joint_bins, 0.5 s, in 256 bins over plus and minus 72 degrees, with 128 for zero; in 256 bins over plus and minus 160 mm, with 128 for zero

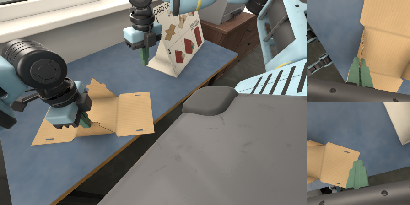R joints -22 121 60 106 107 -86 51, 496 -339 148, 0 1 -100, -17 -99 -1, 0. L joints 130 4 -94 88 97 -87 133, 473 -58 85, -1 0 -100, 75 -66 -1, 1. Torso joints 316. Base. Camera 193 -56 429, 42 -46 -79, -74 -67 0

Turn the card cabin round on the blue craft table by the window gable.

128 128 128 128 128 128 128 1 130 121 126 125 130 130 168 0 128 128 128 128
